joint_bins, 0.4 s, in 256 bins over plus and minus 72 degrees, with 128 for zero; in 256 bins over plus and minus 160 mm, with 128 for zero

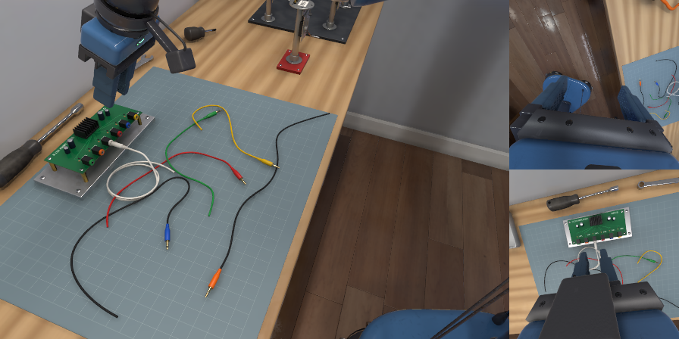R joints 37 31 59 -6 -69 15, 566 -606 158, 25 -30 -92, -77 -63 0, 24. L joints -29 23 95 1 -108 -139, 526 -38 263, 14 -9 -99, 19 -97 12, 94. Torso joints 845. Camera 625 -123 477, -37 -58 -73, -87 50 5

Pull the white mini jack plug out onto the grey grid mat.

128 128 129 128 127 128 65 128 128 129 128 127 128 255 107
